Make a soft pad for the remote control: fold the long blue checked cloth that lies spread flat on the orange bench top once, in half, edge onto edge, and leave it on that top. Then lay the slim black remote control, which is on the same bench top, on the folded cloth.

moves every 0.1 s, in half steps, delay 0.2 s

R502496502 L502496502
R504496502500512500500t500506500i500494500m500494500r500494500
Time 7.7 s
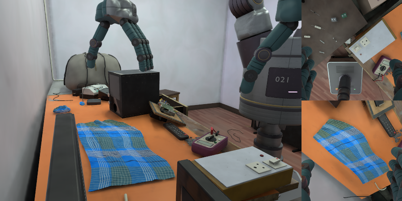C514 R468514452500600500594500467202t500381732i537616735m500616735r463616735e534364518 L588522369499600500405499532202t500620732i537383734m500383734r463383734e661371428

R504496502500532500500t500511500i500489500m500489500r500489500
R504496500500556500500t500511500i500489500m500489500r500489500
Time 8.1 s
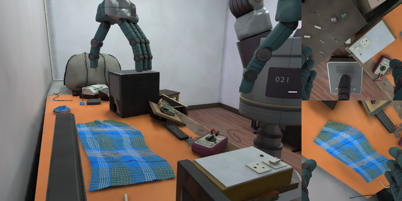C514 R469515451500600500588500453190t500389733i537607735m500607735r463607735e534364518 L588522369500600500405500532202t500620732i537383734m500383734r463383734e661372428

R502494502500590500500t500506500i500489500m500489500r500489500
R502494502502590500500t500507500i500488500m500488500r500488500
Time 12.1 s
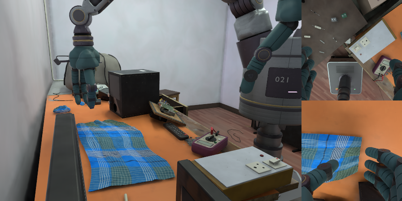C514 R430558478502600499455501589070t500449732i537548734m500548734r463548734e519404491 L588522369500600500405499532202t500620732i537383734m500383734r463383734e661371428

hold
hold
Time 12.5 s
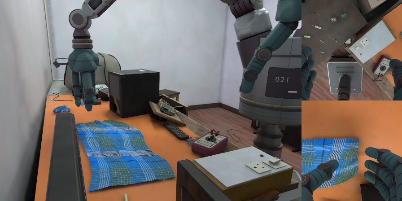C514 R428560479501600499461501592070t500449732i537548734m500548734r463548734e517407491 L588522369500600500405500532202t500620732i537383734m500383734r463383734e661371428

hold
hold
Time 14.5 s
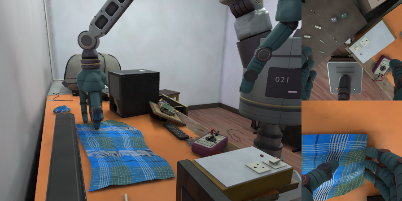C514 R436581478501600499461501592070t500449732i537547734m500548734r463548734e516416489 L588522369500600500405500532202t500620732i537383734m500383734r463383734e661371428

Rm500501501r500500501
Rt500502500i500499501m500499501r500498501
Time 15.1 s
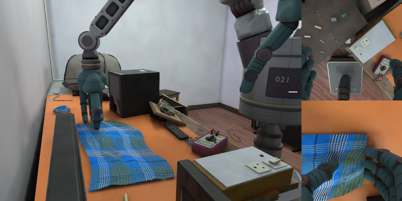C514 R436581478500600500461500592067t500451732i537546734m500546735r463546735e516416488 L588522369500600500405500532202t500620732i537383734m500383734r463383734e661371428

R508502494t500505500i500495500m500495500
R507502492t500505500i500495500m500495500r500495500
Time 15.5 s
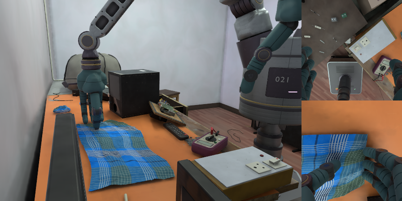C514 R436581477500600500461500592057t500456732i537541734m500541735r463541735e516416487 L588522369500600500405500532202t500620732i537383734m500383734r463383734e661371428

R508502494t500505500i500495500m500495500r500495500
R508502494t500505500i500495500m500495500r500495500
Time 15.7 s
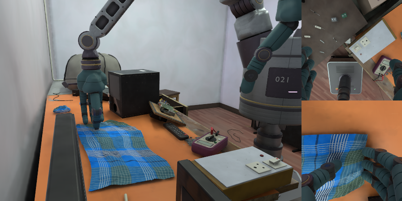C514 R436581477500600500461500592052t500459732i537539734m500538734r463539735e516416487 L588522369500600500405500532202t500620732i537383734m500383734r463383734e661371428

R508502494t500505500i500495500m500495500r500495500
R508502496t500505500i500495500m500495500r500495500
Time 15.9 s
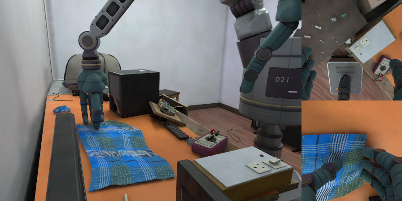C514 R436581476500600500461500592046t500461732i537536734m500536734r463537735e517416487 L588522369500600500405500532202t500620732i537383734m500383734r463383734e661371428

R508502496t500505500i500495500m500495500r500495500
R508502496t500505500i500496500m500495500r500495500
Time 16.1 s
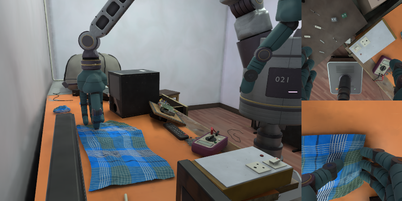C514 R437581475500600500461500592041t500464732i537534734m500533734r463534734e517416487 L588522369500600500405500532202t500620732i537383734m500383734r463383734e661371428

R508502496t500505500i500496500m500495500r500495500
R508502496t500505500i500496500m500495500r500495500
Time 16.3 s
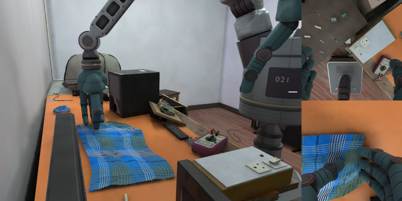C514 R437581475500600500461501592036t500467732i537531734m500531734r463532734e517416486 L588522369500600500405500532202t500620732i537383734m500383734r463383734e661371428

Rt500505500i500496500m500495500r500495500
R508502498t500505500i500496500m500495500r500495500
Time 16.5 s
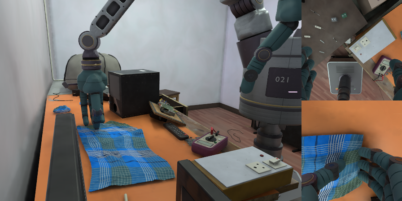C514 R437581474500600499461501592031t500469732i537529734m500528734r463529734e517416486 L588522369500600500405500532202t500620732i537383734m500383734r463383734e661371428

R508502498t500505500i500496500m500496500r500495500
R506502498t500505500i500496500m500496500r500495500
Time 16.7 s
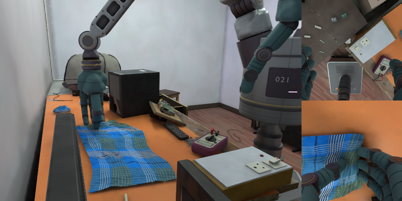C514 R437581474500600499461501592025t500472732i537526734m500525734r463526734e517416486 L588522369500600500405500532202t500620732i537383734m500383734r463383734e661371428

Rt500504500i500496500m500496500r500495500
R504502502t500504500i500496500m500496500r500495500
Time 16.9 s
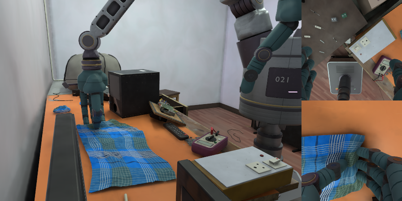C514 R438581473500600499461501592020t500474732i537524734m500522734r463523734e517416486 L588522369500600500405500532202t500620732i537383734m500383734r463383734e661371428

Rt500505500i500496500m500496500r500495500
Ri500496500m500496500r500495500
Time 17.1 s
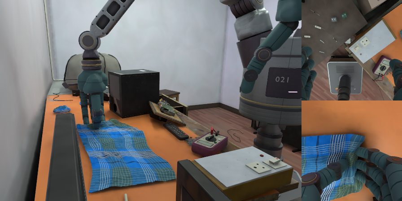C514 R438581473501600499461501592016t500476732i537522734m500520734r463521734e517416486 L588522369500600500405500532202t500620732i537383734m500383734r463383734e661371428

Rt500505500i500496500m500496500r500495500
Rt500505500i500496500m500496500r500495500
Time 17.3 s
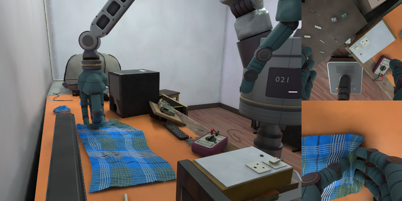C514 R438581472501600499461502592012t500478732i537520734m500518734r463518734e517416486 L588522369500600500405500532202t500620732i537383734m500383734r463383734e661371428

R502502506t500505500i500496500m500496500r500495500
Rt500505500i500496500m500495500r500495500
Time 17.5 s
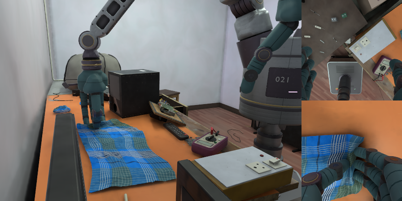C514 R438581472501600498461502592008t500480732i537517734m500516734r463515734e517416486 L588522369500600500405500532202t500620732i537383734m500383734r463383734e661371428

R502500506t500505500i500496500m500495500r500495500
R504490504t500505500i500496500m500495500r500495500
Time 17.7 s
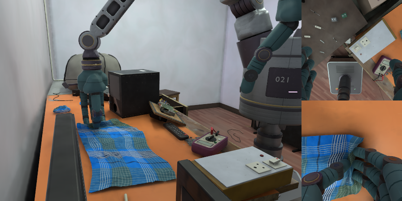C514 R438581472501600498461502592004t500482732i537515734m500513734r463512735e517416486 L588522369500600500405500532202t500620732i537383734m500383734r463383734e661371428

R506478500t500506499i500496500m500494499r500496500
R509460489t500502499i500495500m500498499
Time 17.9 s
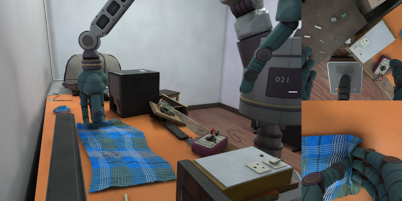C514 R438581472501600498461502592001t500483732i537513734m500512735r463509735e517416486 L588522369500600500405500532202t500620732i537383734m500383734r463383734e661371428

R511448479i500495500
R516444469t500504499i500499500m500497499
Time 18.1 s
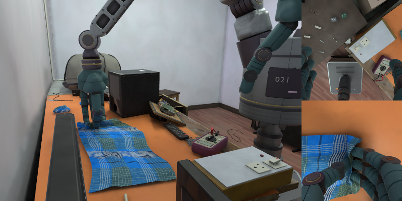C514 R438580472501600499461502592000t500483733i537511734m500512736r463506735e518414486 L588522369500600500405500532202t500620732i537383734m500383734r463383734e661371428

R520452465t500507497i500500499m500495498r500498499
R518464467t500510497i500499499m500493498r500497499
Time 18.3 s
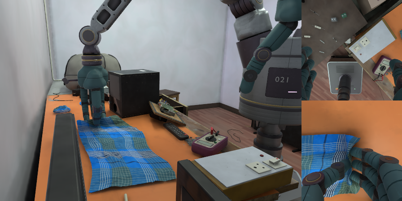C514 R439575470500600498461502592001t500483733i537508734m500512736r463505735e519410485 L588522369500600500405500532202t500620732i537383734m500383734r463383734e661371428

R513476477t500512495i500498498m500492497r500496498
R505486490i500498499
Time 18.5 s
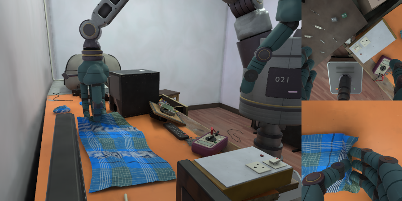C514 R441570466500600499461501592000t500484733i537507734m500512736r463505735e522407483 L588522369500600500405500532202t500620732i537383734m500383734r463383734e661371428

hold
hold
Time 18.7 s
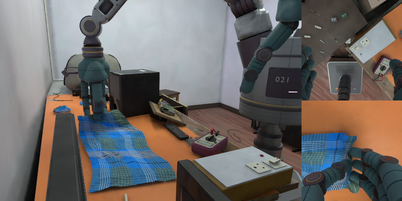C514 R442568464500600499461501592000t500485733i537506733m500513736r463503734e523405481 L588522369500600500405500532202t500620732i537383734m500383734r463383734e661371428

R504496500
hold
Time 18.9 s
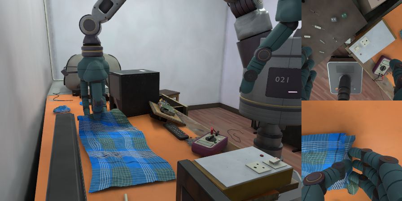C514 R442567463500600499461501592000t500485733i537505733m500513736r463502733e523405481 L588522369500600500405500532202t500620732i537383734m500383734r463383734e661371428

hold
R504494500
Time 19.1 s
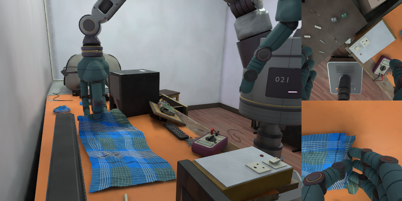C514 R442568463501600499461501592000t500486732i537505733m500513736r463502733e523405481 L588522369500600500405500532202t500620732i537383734m500383734r463383734e661371428

R509484487
R516472473500502500500
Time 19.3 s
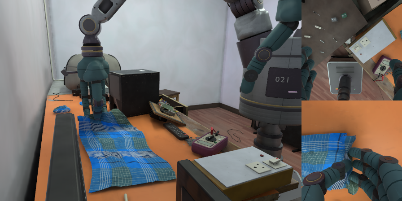C514 R442568463501600499461501592000t500486732i537505733m500513736r463502733e523405481 L588522369500600500405500532202t500620732i537383734m500383734r463383734e661371428

R529458448
R538454432502502502500 L504498500
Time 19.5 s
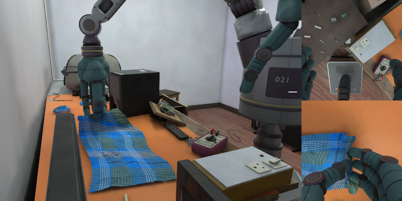C514 R443567462501600499461501592000t500486732i537505733m500514736r463502733e524404481 L588522369500600500405500532202t500620732i537383734m500383734r463383734e661371428

R545458415504502502500
R548472409
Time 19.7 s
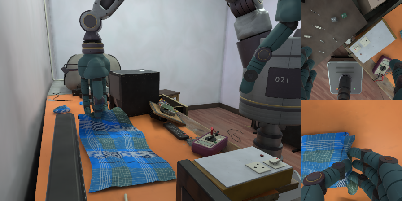C514 R445564458501600499462501592000t500486732i537505733m500514736r463502733e526402479 L588522369500600500405500532202t500620732i537383734m500383734r463383734e661371428

R550486403504502500500
R548496405504504500500
